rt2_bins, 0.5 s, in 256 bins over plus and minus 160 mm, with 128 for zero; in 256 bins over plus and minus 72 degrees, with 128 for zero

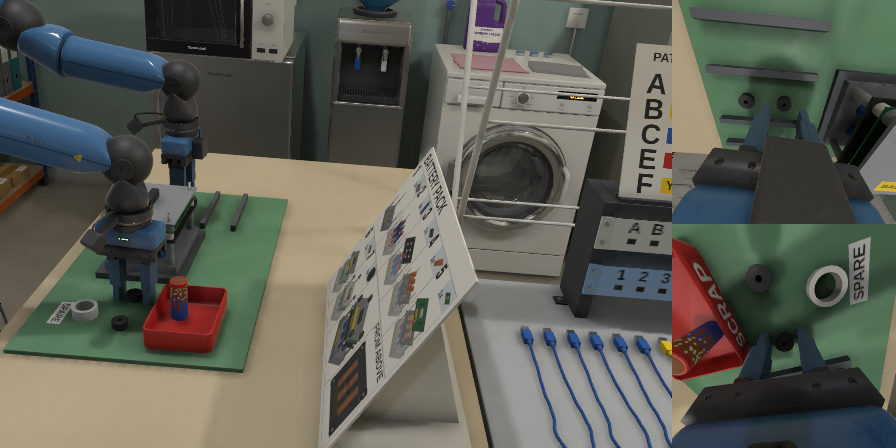R 535 -145 823, 0 0 -100, -99 10 0, 38. L 533 171 865, 0 0 -100, -9 -100 0, 38. Base. Camera 863 -1060 1414, -2 90 -43, 100 5 7

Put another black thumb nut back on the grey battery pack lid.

0 127 128 128 129 127 128 152 128 127 104 128 128 128 151 128 128 128
